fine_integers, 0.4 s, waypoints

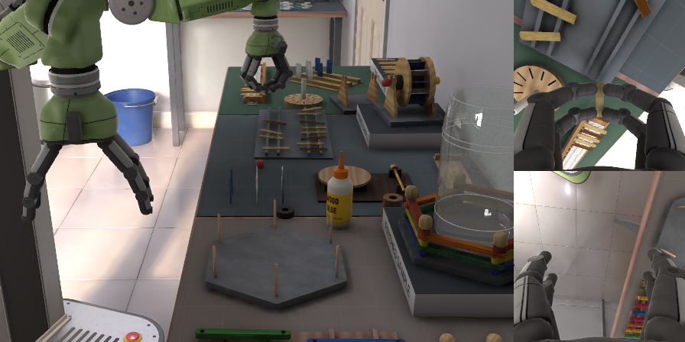R 462 -417 129, 0 0 -100, 89 45 0, 126, tips 18 -74 147, 18 74 147, -18 74 147, -18 -74 147. L 406 407 50, 1 0 -100, -69 -73 0, 5, tips 18 11 131, 18 -10 131, -18 -10 131, -18 11 131. Base. Camera 951 -1079 503, -33 86 -39, 93 35 -1
46154,-41656,12895,16409,26765,-23,12610,1842,-7384,14667,1842,7366,14673,-1842,7367,14673,-1842,-7366,14673,40631,40737,5037,29185,-11621,93,524,1841,1117,13053,1842,-1007,13098,-1842,-1026,13098,-1842,1115,13092,0,0,0

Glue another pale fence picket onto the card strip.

46153,-41666,12896,16404,26755,-33,12610,1842,-7381,14669,1842,7362,14675,-1842,7362,14675,-1842,-7362,14675,37012,45966,5202,21974,-22448,26,0,1841,827,12857,1842,-478,12785,-1842,-457,12766,-1842,470,12753,-8,6,2
